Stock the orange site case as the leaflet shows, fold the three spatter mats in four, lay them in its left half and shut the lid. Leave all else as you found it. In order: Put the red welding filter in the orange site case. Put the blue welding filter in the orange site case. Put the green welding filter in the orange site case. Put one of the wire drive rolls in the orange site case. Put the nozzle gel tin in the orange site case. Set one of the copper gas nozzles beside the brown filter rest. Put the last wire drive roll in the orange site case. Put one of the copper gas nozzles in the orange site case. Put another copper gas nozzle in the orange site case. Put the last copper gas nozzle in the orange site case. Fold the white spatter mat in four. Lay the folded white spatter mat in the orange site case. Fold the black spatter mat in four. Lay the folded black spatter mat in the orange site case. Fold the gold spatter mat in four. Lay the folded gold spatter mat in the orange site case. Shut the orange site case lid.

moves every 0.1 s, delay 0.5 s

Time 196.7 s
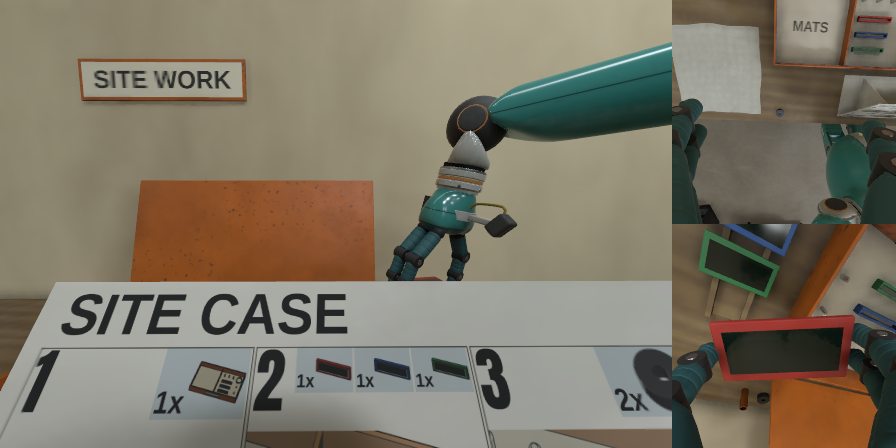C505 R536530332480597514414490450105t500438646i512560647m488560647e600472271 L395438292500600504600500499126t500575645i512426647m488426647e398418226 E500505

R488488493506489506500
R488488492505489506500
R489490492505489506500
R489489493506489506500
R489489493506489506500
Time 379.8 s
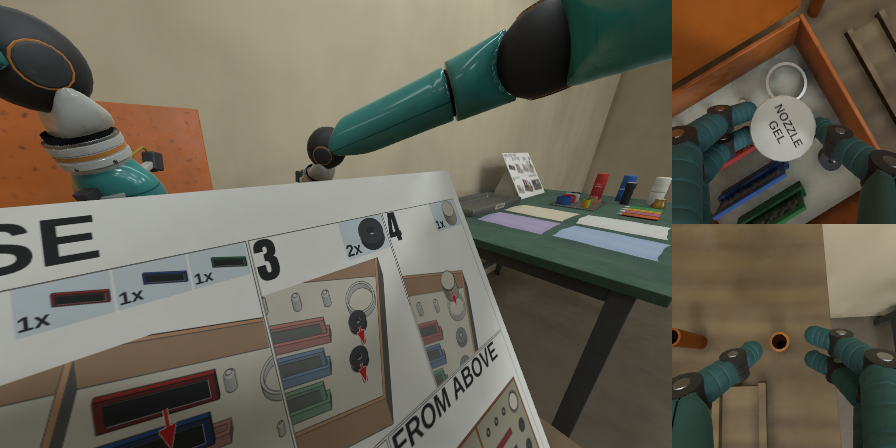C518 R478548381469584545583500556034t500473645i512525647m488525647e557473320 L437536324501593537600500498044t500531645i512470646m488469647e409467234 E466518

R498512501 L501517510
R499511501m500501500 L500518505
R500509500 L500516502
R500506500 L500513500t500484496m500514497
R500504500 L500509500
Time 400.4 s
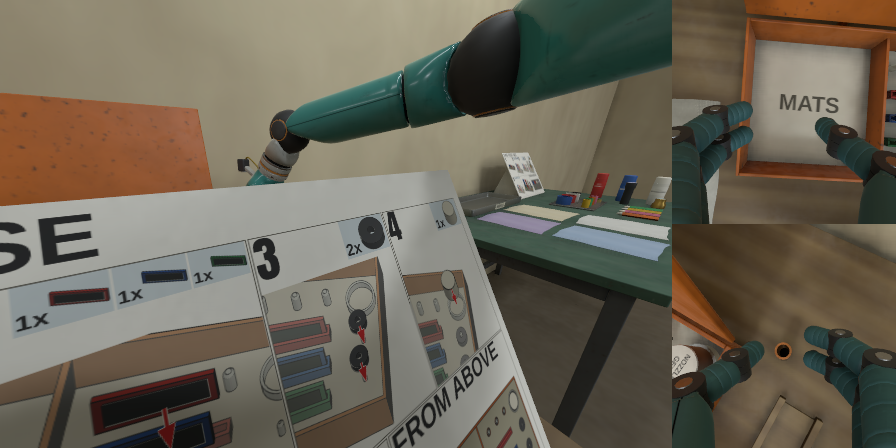C518 R451541369450584522541500591032t500475646i512525647m488524647e543478318 L369515254477591535583500556052t500535646i512466647m488466647e385450159 E466518

R499519499
R499518500
R500518500
R500517500
R500514500
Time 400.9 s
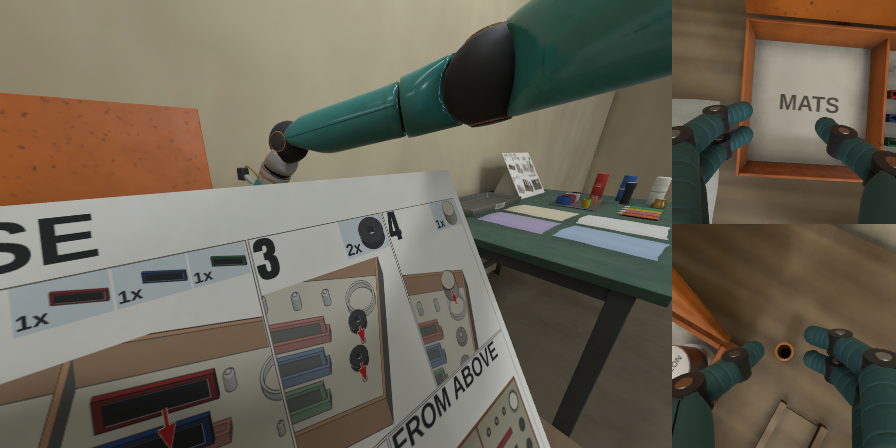C518 R450546369450584522541500591032t500475646i512525647m488524647e541481317 L369515254477591535583500556052t500535646i512466647m488466647e385450159 E466518

R500511500
R500507500
hold
R500501500
hold
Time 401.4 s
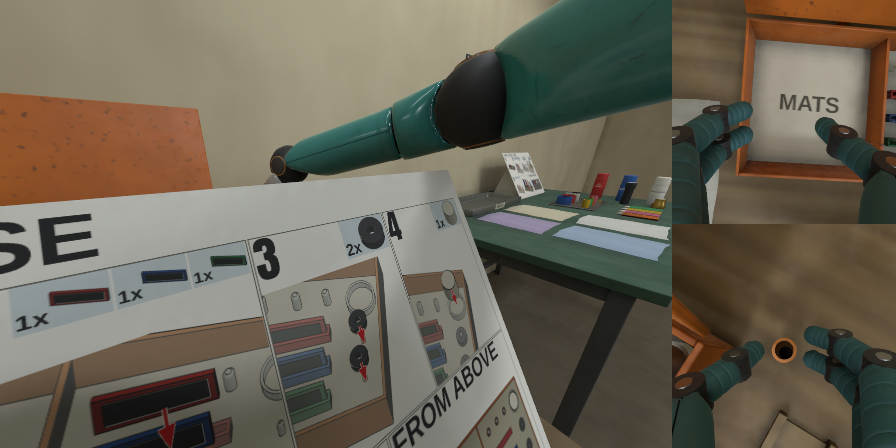C518 R450556368450584522541500591032t500475646i512525647m488524647e539487316 L369515254477591535583500556052t500535646i512466647m488466647e385450159 E466518

hold
Rt500504500i500495500m500495500
Rt500505500i500494500m500494500
Rt500505500i500494500m500494500
Rt500505500i500494500m500494500
Rt500505500i500494500m500494500
Rt500505500i500494500m500494500
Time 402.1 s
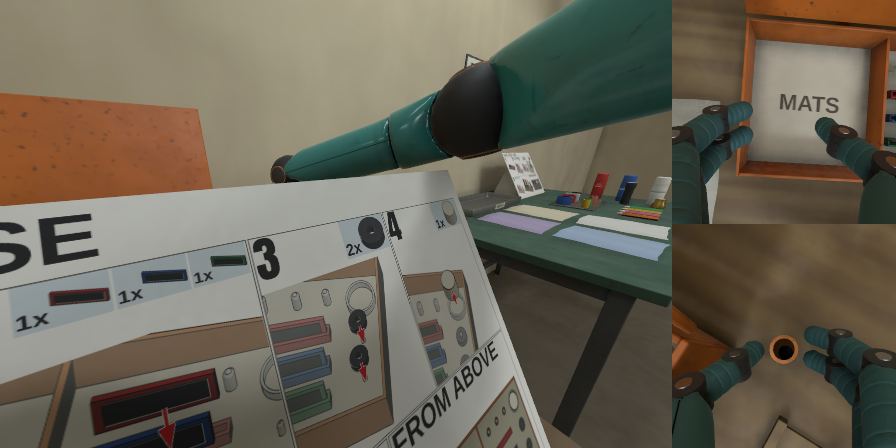C518 R450559368450584522541500591032t500475646i512525647m488524647e538489315 L369515254477591535583500556052t500535646i512466647m488466647e385450159 E466518

Rt500503500i500494500m500497500
Rt500500499i500494499m500499499
Rt500504498i500497498m500496498
Rt500508497i500496498m500493497
Rt500507498i500498499m500495499
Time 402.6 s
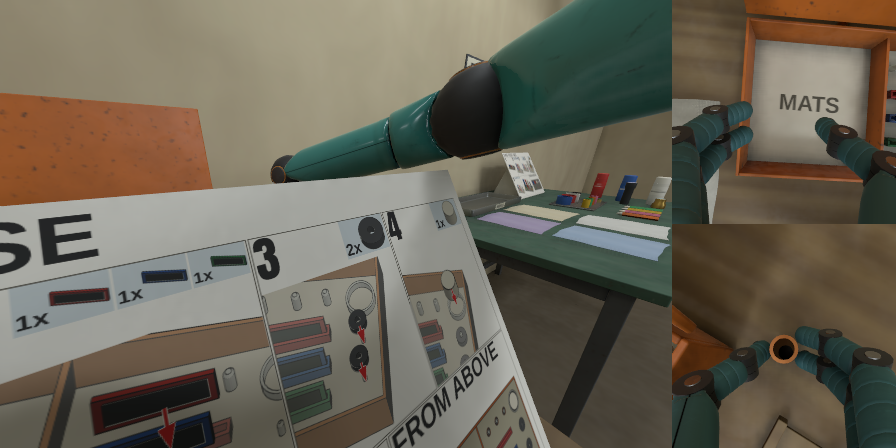C518 R450559368450584522541500591017t500482646i512516647m488516647e538489315 L369515254477591535583500556052t500535646i512466647m488466647e385450159 E466518

Rm500495499
Ri500497499
hold
hold
R500493500
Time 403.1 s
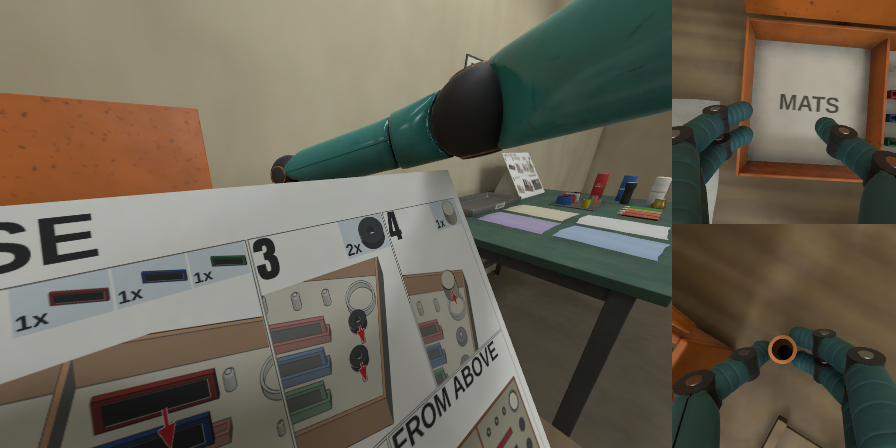C518 R450559368450584522541500591014t500483645i512513647m488514647e538489315 L369515254477591535583500556052t500535646i512466647m488466647e385450159 E466518

R500484500i500496498e504487503
R501474501t500506498m500494498e506481505
R502468500
R502467498t500507498
R503467495i500495498m500493497
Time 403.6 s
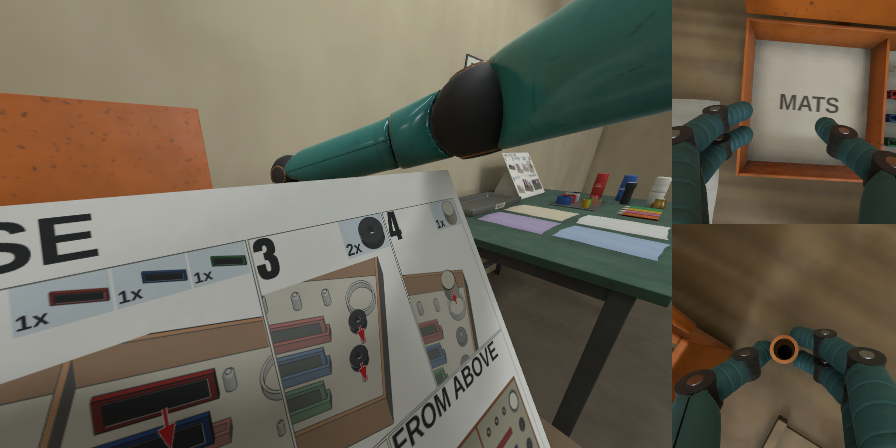C518 R450559368450584522541500591013t500483645i512513647m488514647e538489315 L369515254477591535583500556052t500535646i512466647m488466647e385450159 E466518

R505470489
R507474482
R506478478499501500500m500494498
R502482475499502500500
R494488473499505499500e501484500
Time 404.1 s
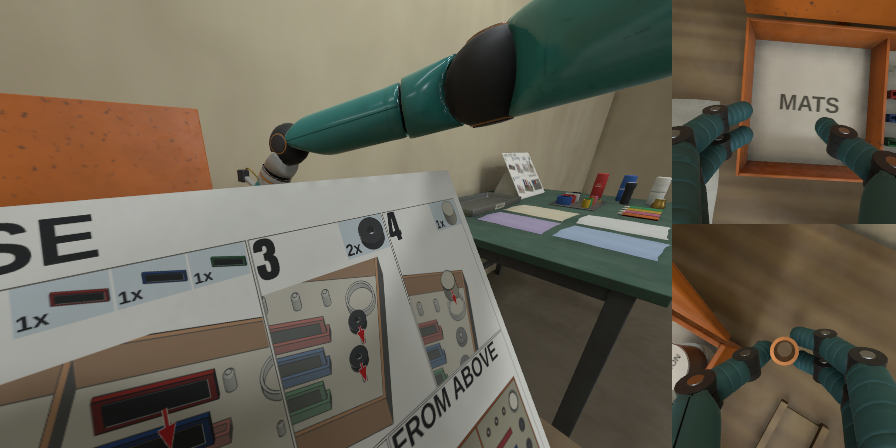C518 R451544368450584522541500591013t500483645i512513647m488514647e542481317 L369515254477591535583500556052t500535646i512466647m488466647e385450159 E466518

R487495472499507499500e491486498
R482498472500508499500
R480500471500509499500
R478501472499509499500
R477501474499509499500
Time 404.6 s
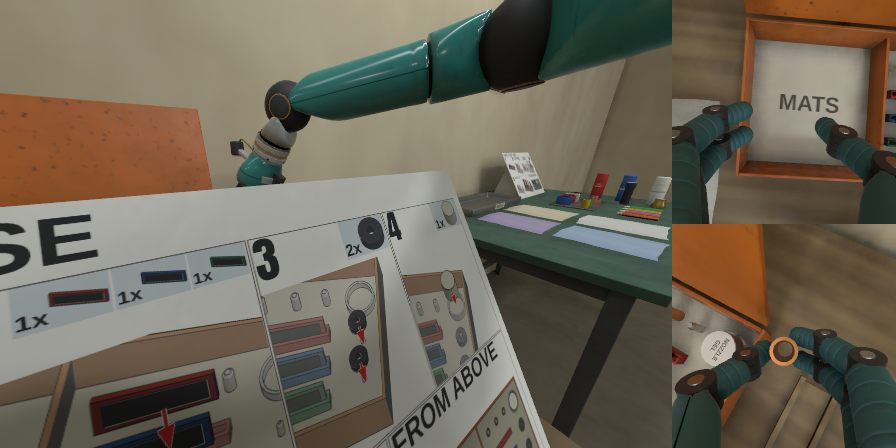C518 R453532357451584523543500590013t500483646i512513646m488514647e550471319 L369515254477591535583500556052t500535646i512466647m488466647e384450159 E466518

R474502476500509499500
R472503478500509499500
R472504480499509499500e465501486
R472505482499508500500e466501485
R477511485500506500500
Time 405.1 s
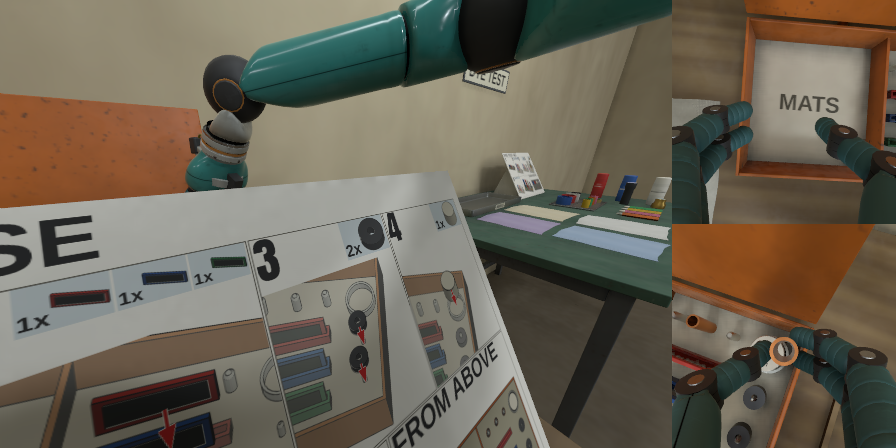C518 R442531342456585530557500582013t500483646i512513646m488514647e542467318 L369515254477591535583500556052t500535646i512466647m488466647e385450159 E466518

R484518489500505499500
R491521494
R496522498
R500519500
R500513500
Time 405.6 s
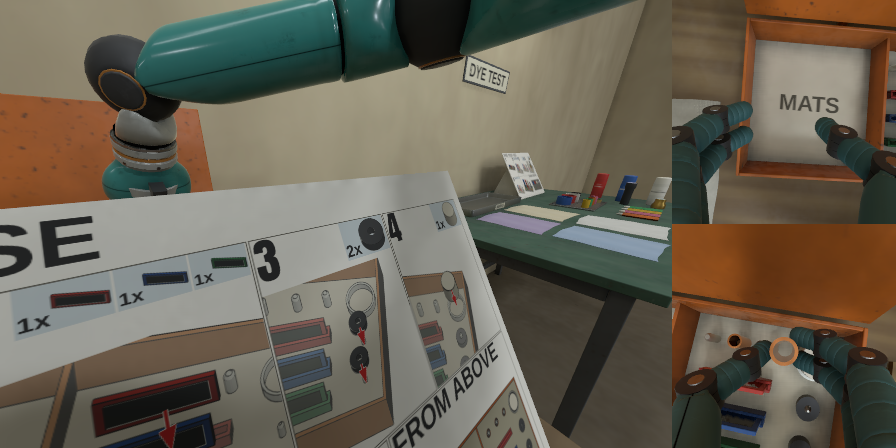C518 R427534332462585536569501572013t500483646i512513646m488514647e524467311 L369515254477591535583500556052t500535646i512466647m488466647e385450159 E466518

R500507500
hold
R500500500
hold
hold
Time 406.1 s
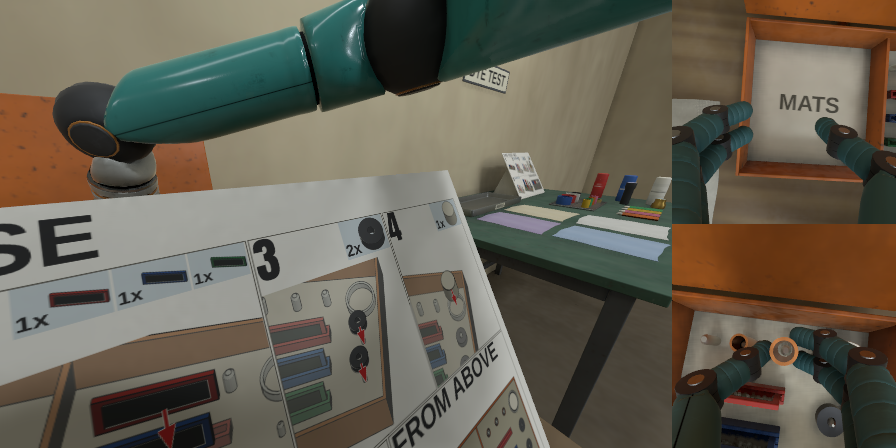C518 R424544329464586537572500570013t500483646i512513646m488514647e517474307 L369515254477591535583500556052t500535646i512466647m488466647e385450159 E466518

R500500500
R500501500
R500503500499501499500
R499504500498501498500
R499503500498500498500t500508497i500496499
R499503501
R500503501499500499500
R500503501498500499500
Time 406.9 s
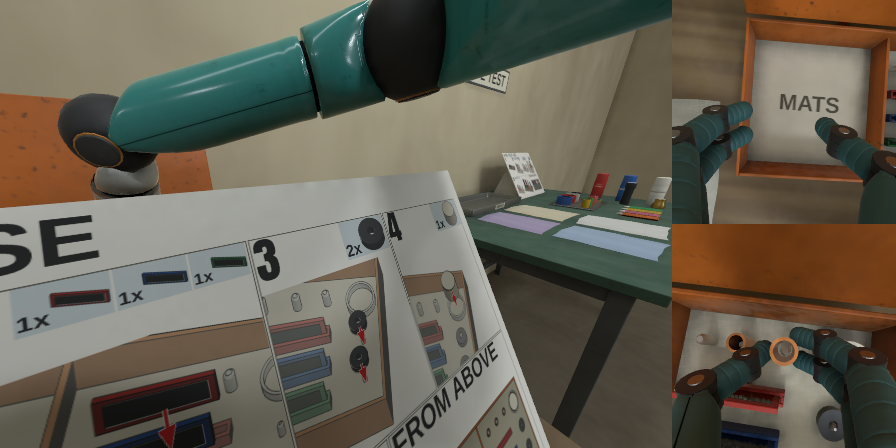C518 R424546329464586537572500570013t500483646i512513646m488514647e517476307 L369515254477591535583500556052t500535646i512466647m488466647e385450159 E466518

R500502500499500499500
R499502500
R500501500500500499500
R500500500
hold
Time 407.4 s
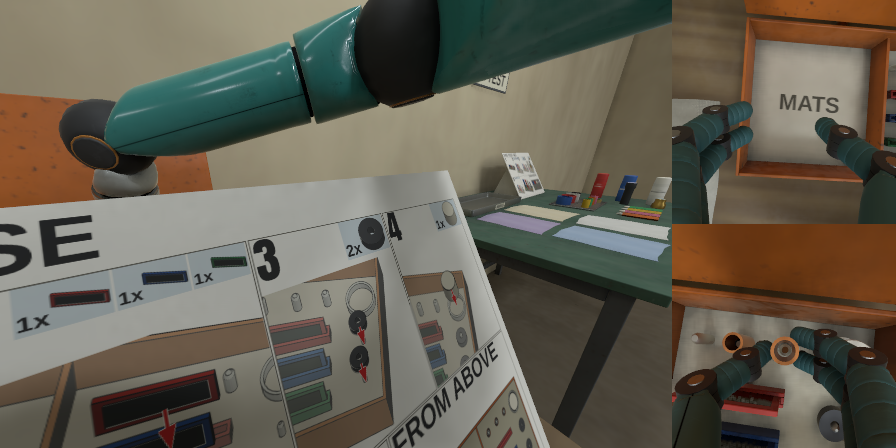C518 R424548330467588534572500569013t500484645i512513647m488514647e515477306 L369515254477591535583500556052t500535646i512466647m488466647e385450159 E466518

hold
hold
R500501500
R500502500
R501504500
R501505500
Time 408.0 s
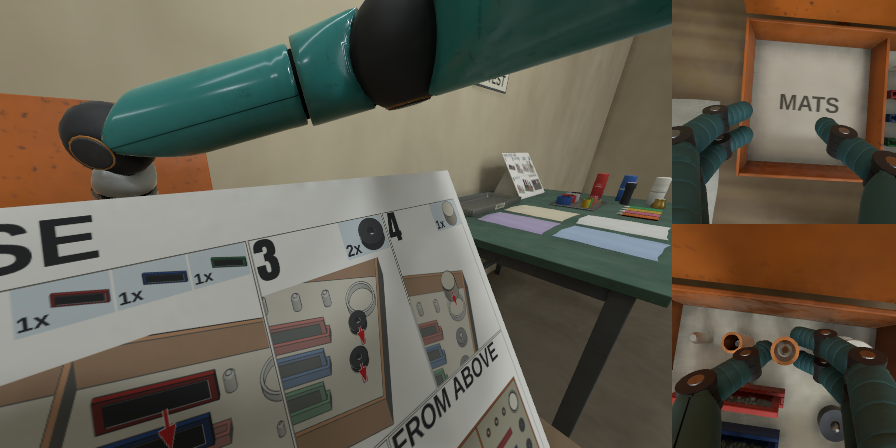C518 R424548330468589534572500569013t500484645i512513647m488514647e514478305 L369515254477591535583500556052t500535646i512466647m488466647e385450159 E466518

R500505500
R500505500
R500505500
R500505500
R500504500
R500505500e499499499
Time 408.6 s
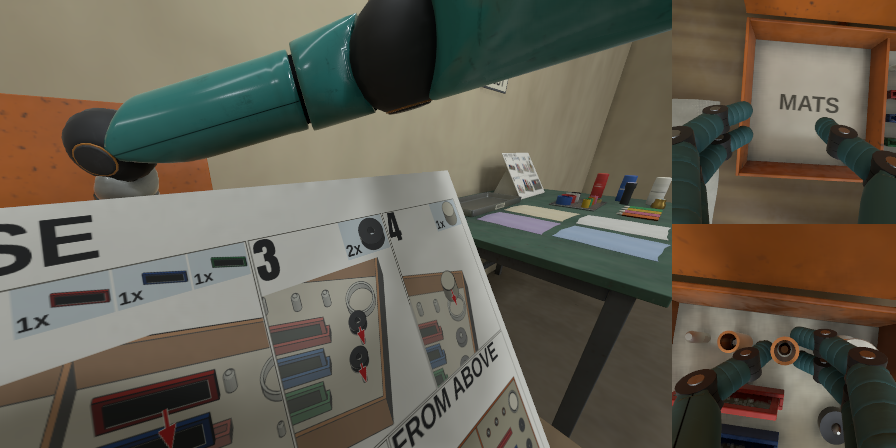C518 R424550330468589534572500569013t500484645i512513647m488514647e514479305 L369515254477591535583500556052t500535646i512466647m488466647e385450159 E466518

R500505500
R499505500
R499505500
R500505500
R501505500
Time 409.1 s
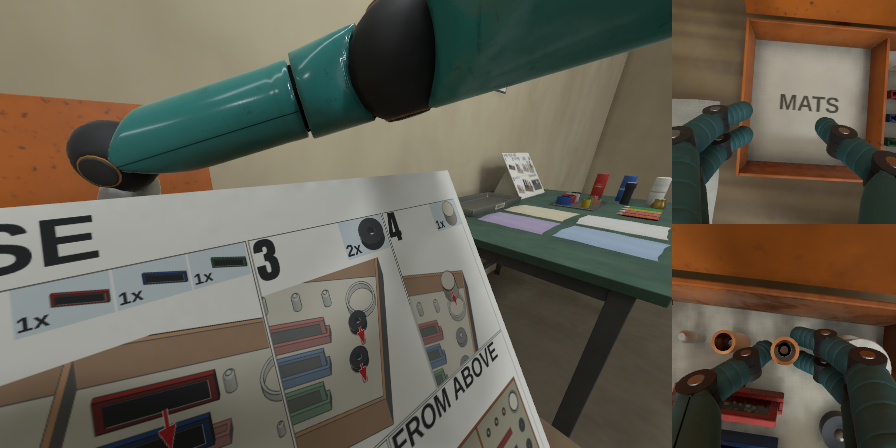C518 R424553330468589534572500569013t500484645i512513647m488514647e514480305 L369515254477591535583500556052t500535646i512466647m488466647e385450159 E466518

R500505500
R500504500
R500504500
hold
R500500500
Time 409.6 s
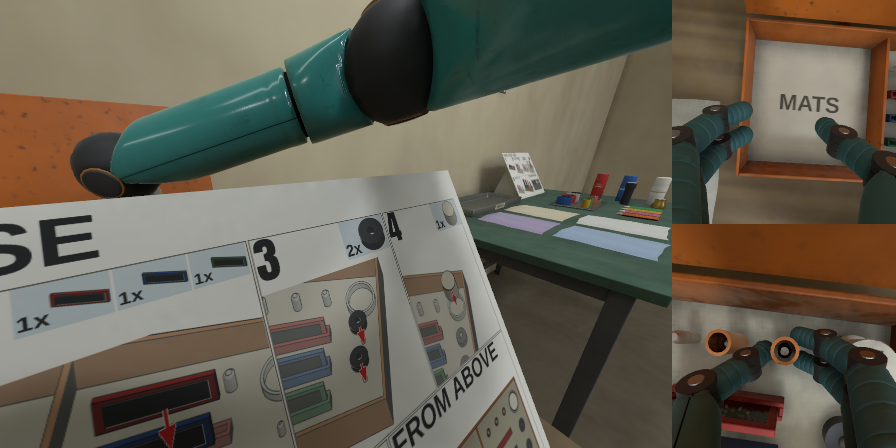C518 R424556330468589534572500569013t500484645i512513647m488514647e513481304 L369515254477591535583500556052t500535646i512466647m488466647e385450159 E466518

R501499501
hold
hold
R500500500
hold
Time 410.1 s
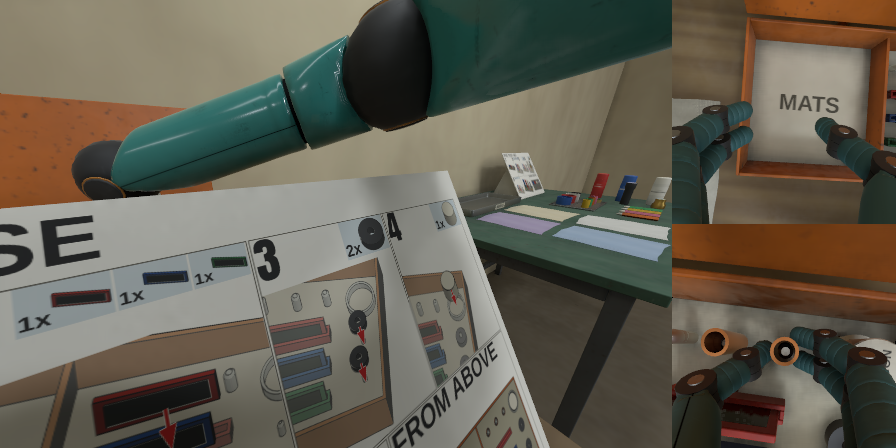C518 R423557330468589534572499569012t500484645i512513647m488514647e512483304 L369515254477591535583500556052t500535646i512466647m488466647e385450159 E466518

Rt500506498i500497499m500495498
Rt500502499i500499499m500498499
Rt500499500i500501500m500501500
Rt500498500i500502500m500502500
Rt500497500i500503500m500503500
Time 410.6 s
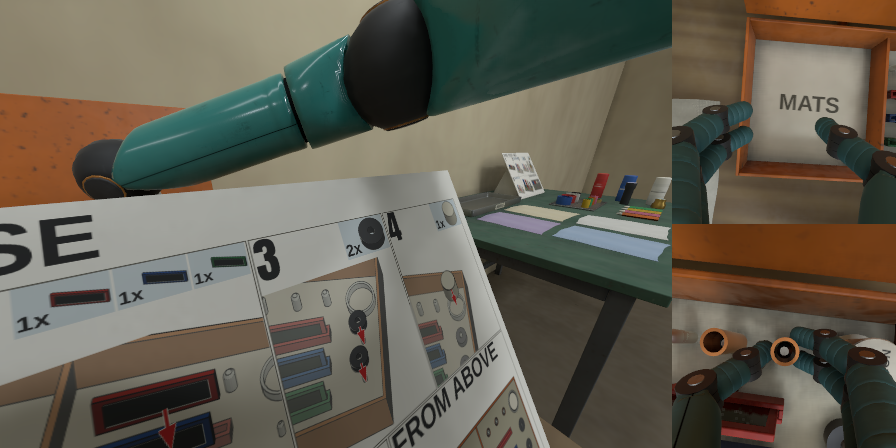C518 R424557330468589534572499569012t500484645i512513647m488514647e513482304 L369515254477591535583500556052t500535646i512466647m488466647e385450159 E466518

Rt500496500i500504500m500505500
Ri500504500m500505500
Rt500499500m500505500
Rm500505500
hold
Rm500505501
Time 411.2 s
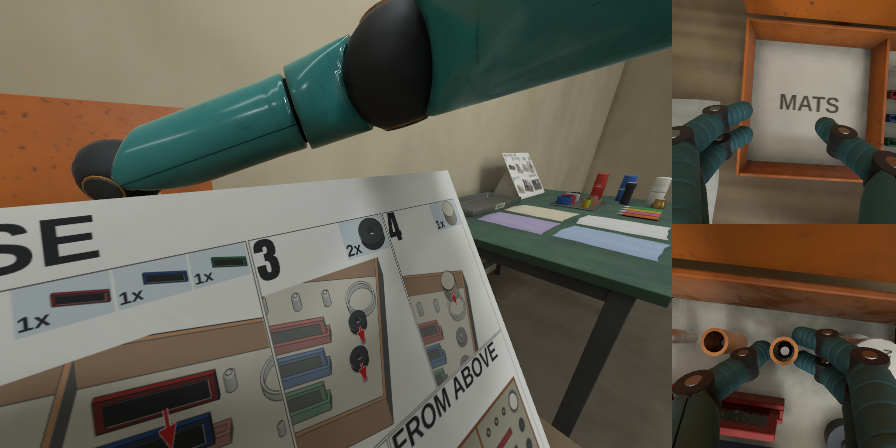C518 R424557330468589534572499569017t500481646i512515647m488515647e513482304 L369515254477591535583500556052t500535646i512466647m488466647e385450159 E466518

hold
Rm500505501
R501500502m500505501
R501495502
R501489501
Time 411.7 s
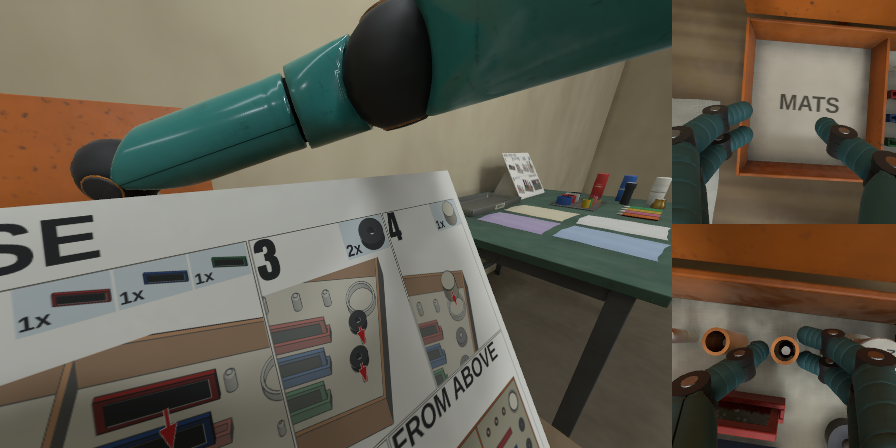C518 R424557329469589534572499569023t500479646i512519647m488518646e512482304 L369515254477591535583500556052t500535646i512466647m488466647e385450159 E466518

R501481500
R501475499
R502472496i500501500m500499500
R503472494m500498500
R504473493m500497499e506481505
R504473493e505480504
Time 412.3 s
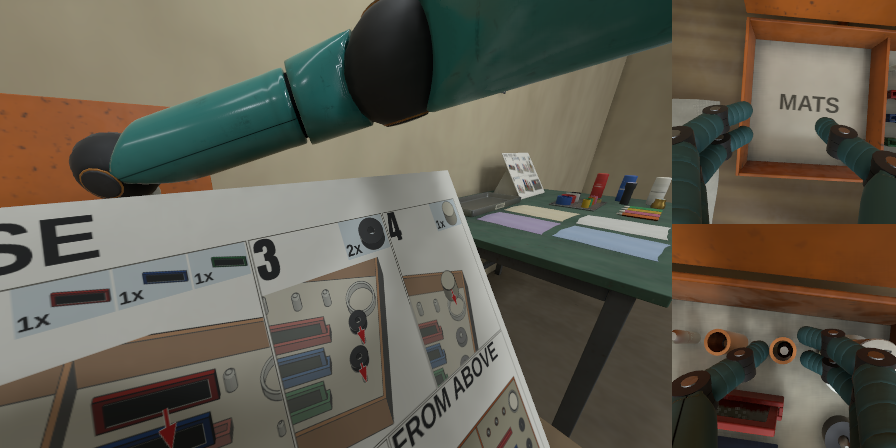C518 R424555330469589534572499569024t500479646i512519647m488522647e513481304 L369515254477591535583500556052t500535646i512466647m488466647e385450159 E466518

R503476493
R503480494
R502485496
R502489497
R501494498
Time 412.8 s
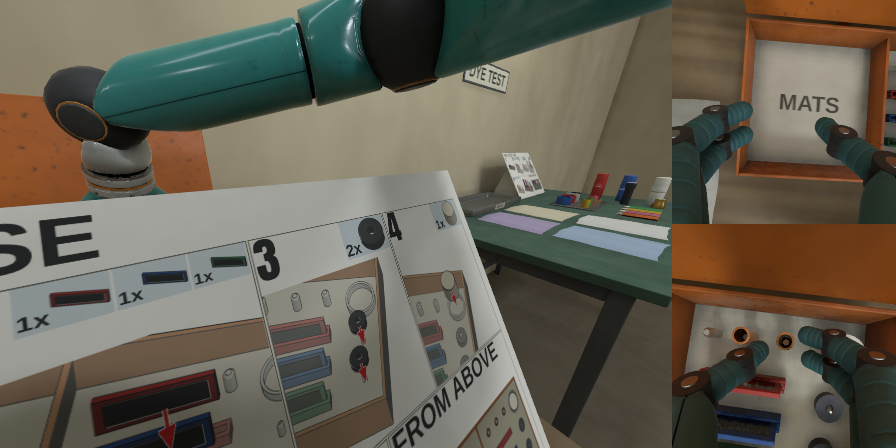C518 R425540328468589534572500569025t500479646i512520647m488522647e516472307 L369515254477591535583500556052t500535646i512466647m488466647e385450159 E466518

hold
hold
R505492500i500501500
R512482500t500498500i500502500m500502500
R520471500499501500500
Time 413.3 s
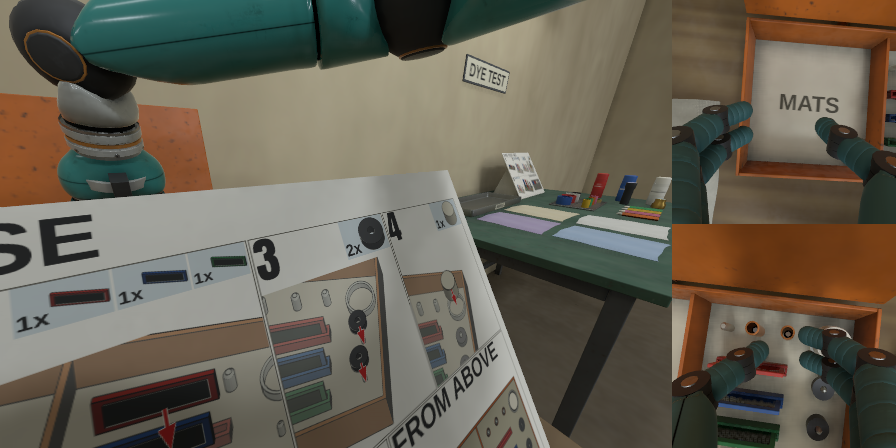C518 R427530325468589534572500569024t500479646i512520647m488520647e518466309 L369515254477591535583500556052t500535646i512466647m488466647e385450159 E466518

R526465499498501499500t500497500i500503500m500503500e524475508
R528461500498502499500
R529462500499502499500t500498500i500502500m500502500
R531466500499501498500
R534468502499502498500
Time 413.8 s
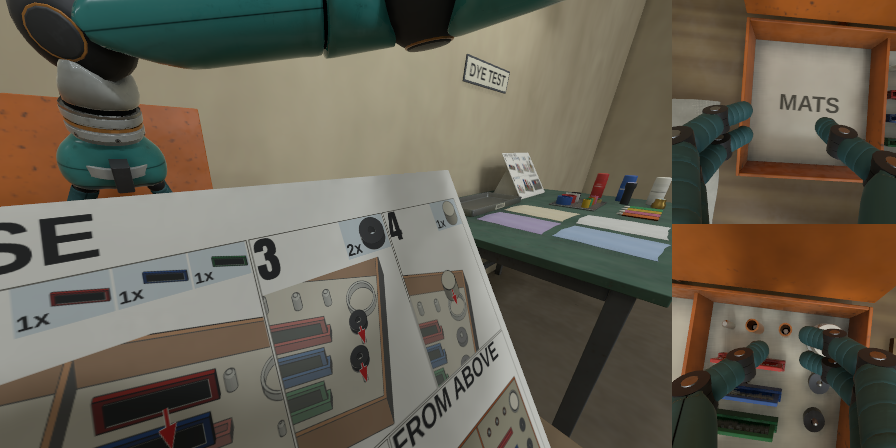C518 R429526325468589534572500569025t500478646i512521647m488521647e521463310 L369515254477591535583500556052t500535646i512466647m488466647e385450159 E466518

R537471504498502499500
R539475505498502499500
R541478506498502498500e537485501
R542479506498503498500
R543480507498503498500
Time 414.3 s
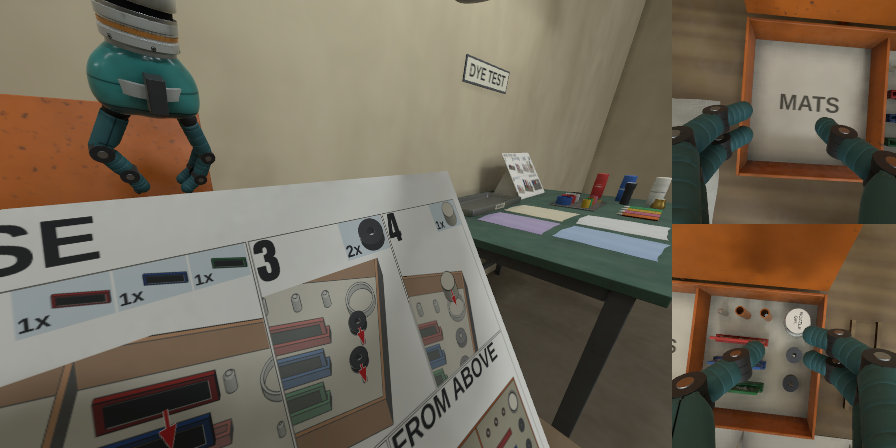C518 R444506324470590533574500567031t500475646i512524647m488524647e535451314 L369515254477591535583500556052t500535646i512466647m488466647e385450159 E466518

R543481507498502498500
R543480507498502499500
R543479506498503499500
R543480506498503498500
R542480507499502498500
